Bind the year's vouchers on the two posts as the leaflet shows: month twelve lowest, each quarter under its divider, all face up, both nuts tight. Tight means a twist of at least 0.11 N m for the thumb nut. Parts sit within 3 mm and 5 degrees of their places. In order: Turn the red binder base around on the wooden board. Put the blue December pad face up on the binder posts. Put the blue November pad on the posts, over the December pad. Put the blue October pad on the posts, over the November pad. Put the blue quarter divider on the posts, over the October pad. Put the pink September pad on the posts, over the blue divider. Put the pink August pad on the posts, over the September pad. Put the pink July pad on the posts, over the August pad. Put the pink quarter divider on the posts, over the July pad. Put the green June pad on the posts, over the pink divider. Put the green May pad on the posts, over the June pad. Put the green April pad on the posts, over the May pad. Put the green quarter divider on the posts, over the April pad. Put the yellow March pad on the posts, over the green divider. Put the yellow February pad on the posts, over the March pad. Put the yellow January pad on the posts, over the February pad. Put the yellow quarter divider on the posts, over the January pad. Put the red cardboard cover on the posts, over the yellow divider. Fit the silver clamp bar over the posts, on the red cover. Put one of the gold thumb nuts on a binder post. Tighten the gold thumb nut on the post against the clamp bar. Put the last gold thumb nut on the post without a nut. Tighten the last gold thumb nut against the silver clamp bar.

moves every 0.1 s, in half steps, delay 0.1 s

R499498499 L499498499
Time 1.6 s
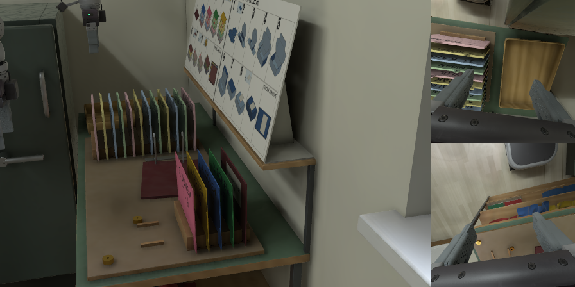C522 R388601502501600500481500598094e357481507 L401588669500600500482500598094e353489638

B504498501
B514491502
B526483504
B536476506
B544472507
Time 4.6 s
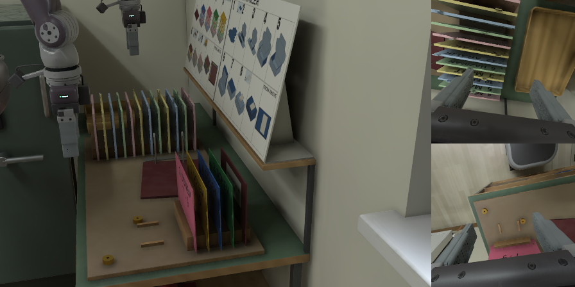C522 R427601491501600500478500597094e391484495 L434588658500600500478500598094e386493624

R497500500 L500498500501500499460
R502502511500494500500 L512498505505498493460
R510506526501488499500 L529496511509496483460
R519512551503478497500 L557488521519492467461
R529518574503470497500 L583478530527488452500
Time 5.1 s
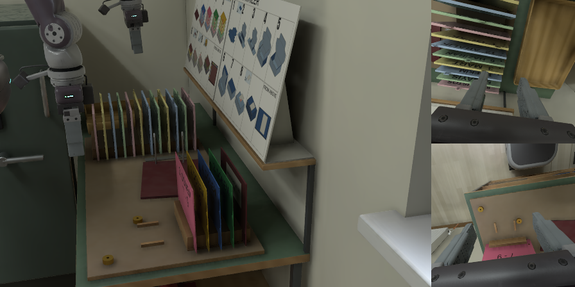C522 R429602497501600501469500595094e393485498 L441587661513599508475495597018e385493623

R536522594504460496500 L603460531531486439500
R540524601507456496500 L608444530533486432500
R531518580506468497500 L577446520524488446500
R519510551504480499500 L544458507513494464500
R511506536506484497500 L530464503510496472500
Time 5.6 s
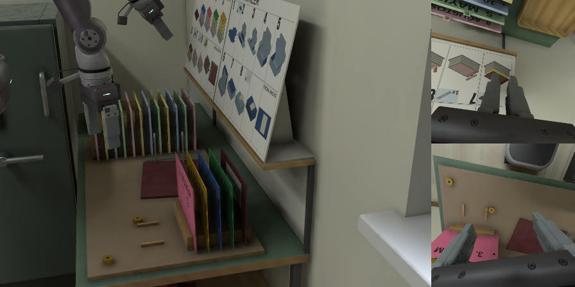C522 R438608519502600504441498581094e402491509 L464576667554578532460490591015e384490619

R511506533504484496500 L527466503510496475500
R513508532503486497500 L527466503508496476500
R514508533501486499500 L527468503507496475500
R514508539501484499500 L525464501506496471500
R519510551503480497500 L524454500503492465500
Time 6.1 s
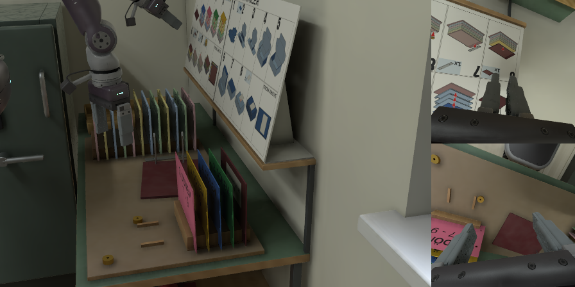C522 R442610529503600506430498571094e405494514 L471567669569560540454493588015e384490617

R522514561506474497500 L523446501502488460500
R526516568506472497500 L520446504501484459500
R532520584504466496500 L508454503487474455500
R541524603504458496500 L493466501468464453500
R542526613507452496500 L477490499456458457500
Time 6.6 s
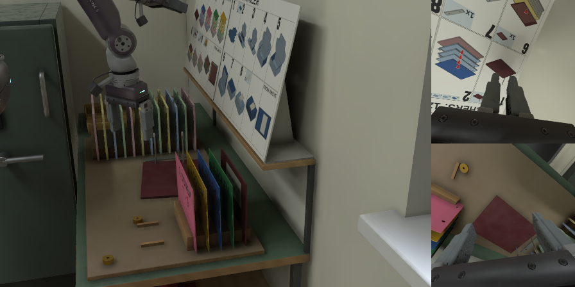C522 R451616551502600509412498547094e412504526 L475555670578536552438524575015e383489614

R542526615507452496500 L466512495445454463500
R544526614507454496500 L459524491441454464500
R544526611509454495500 L454532488439454466500
R539524603509456495500 L453536483441452467500
R534522591506462495500 L451536482441450467500
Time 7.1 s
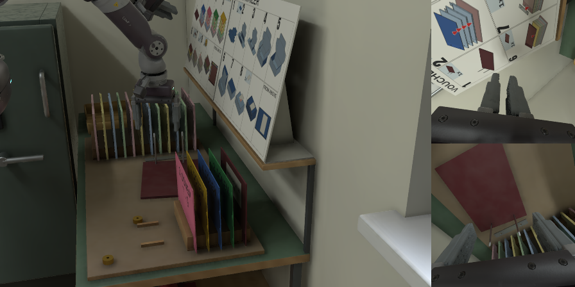C522 R462623582499599515400499504094e419523541 L464562668565543563435574517015e382487611

R525516566504472496500 L449536479442448466500
R515508540506482497500 L446540476445446466500
R509502519 L445540474449444468500
L442540471449442468500
R500498497501500499500 L439540469451440466500
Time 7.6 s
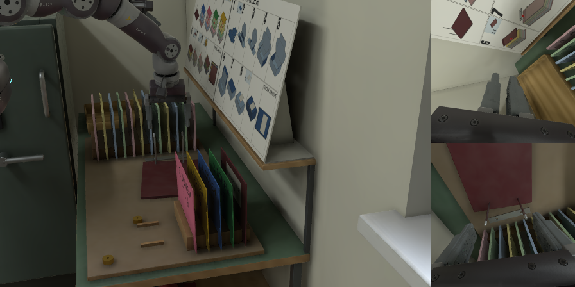C522 R466626592499599517401500489094e421533546 L448573661546559566477580444015e380486607

L439538466455438468500
R499498499 L437540463456436469500
L437540460458434468500
L436538458460432471500
L434536457463430471500
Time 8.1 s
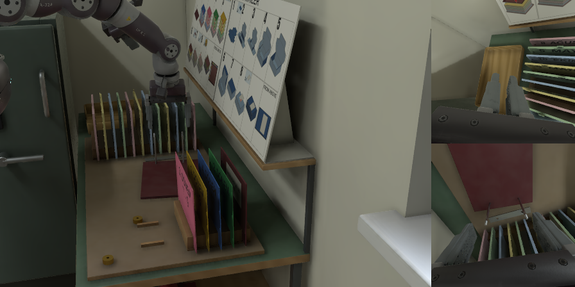C522 R466626593499599517401501489094e421533546 L433583653527573563535553423015e378484603

L434536454466428471500
L433536450467428473500
L433532447470426476500
L432530445471424477500
L435528443474422477500
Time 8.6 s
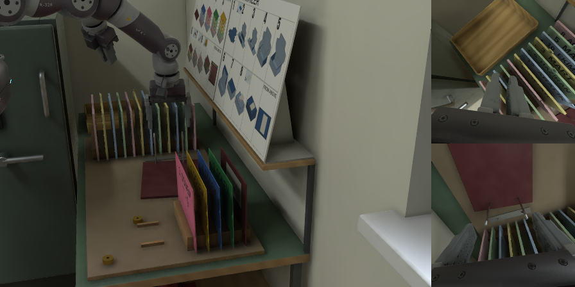C522 R466626592499599517401501489094e421533546 L414592640507585552589518458015e375483600

L436528441477422480500
L442524447482428484500
L450518454485438486500
L462512464489454491500
L479508476493472495500
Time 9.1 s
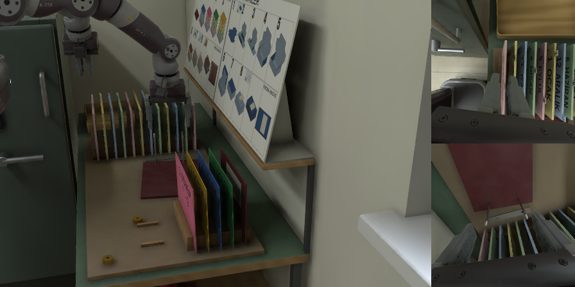C522 R466626592499599517401501489094e421533546 L400598627493592539599501517015e373483598

L489504488496488498500
L496500496497496500500
hold
hold
hold
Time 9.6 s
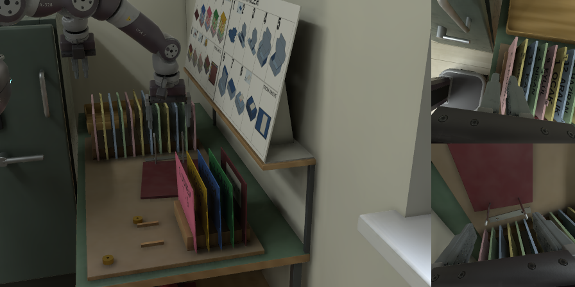C522 R466626592499599517401501489094e421533546 L399598626491593536597501523015e373483598

hold
R497496497 L499498496
hold
L497496497
hold
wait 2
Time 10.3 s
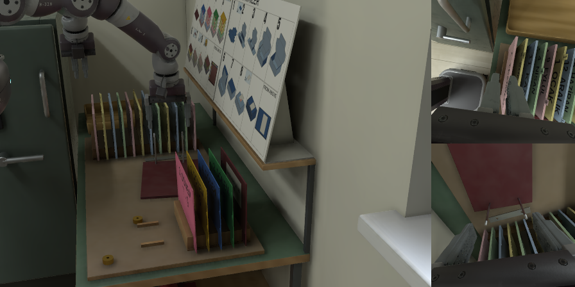C522 R466626592499599517401501489094e421533546 L399598626491593536597501523015e373483598

R497504500
R496510504
R495516510500502500500
R495522512
R495526510
R497528506
